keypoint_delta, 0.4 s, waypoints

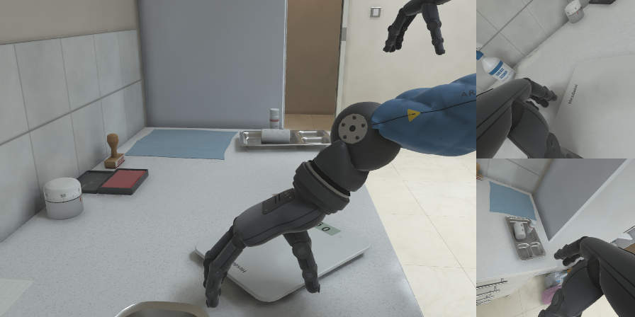R 390 78 974, 0 100 0, -62 0 78, 96, tips 17 -13 122, 29 106 124, 6 107 125, -18 107 121. L 30 317 448, 0 100 0, 100 0 -5, 96, tips 16 13 122, 29 -106 124, 6 -107 125, -18 -107 121. Camera 345, 0 33 95, 100 1 0

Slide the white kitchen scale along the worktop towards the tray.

R500500500500499500500499500 L503508514500501500500500499t500500501i500500500m500500500r500501500
